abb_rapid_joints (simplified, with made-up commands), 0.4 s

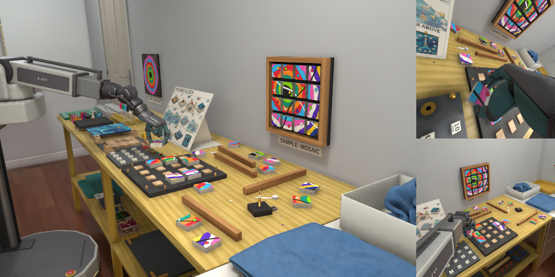R joints 29 79 89 3 -41 -4, 645 -308 896, 1 0 -100, 89 -45 1, 46, tips 15 14 122, 24 75 123, 6 75 123, -8 29 64, -17 31 56. Torso joints 704. Base. Camera 530 -1751 1289, 21 94 -26, 97 -23 -4
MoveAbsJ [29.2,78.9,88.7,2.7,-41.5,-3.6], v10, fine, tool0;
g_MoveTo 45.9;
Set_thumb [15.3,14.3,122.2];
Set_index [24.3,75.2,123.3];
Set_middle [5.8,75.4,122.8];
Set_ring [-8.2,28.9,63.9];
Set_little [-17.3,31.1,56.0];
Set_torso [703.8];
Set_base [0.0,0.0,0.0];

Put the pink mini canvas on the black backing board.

MoveAbsJ [32.5,79.1,100.5,-9.9,-42.7,16.7], v200, fine, tool0;
g_MoveTo 31.4;
Set_thumb [17.2,39.1,116.0];
Set_index [22.7,59.7,121.1];
Set_middle [5.8,63.5,119.6];
Set_ring [-8.1,28.9,63.5];
Set_little [-16.6,30.7,57.3];
Set_base [-0.1,0.1,0.0];
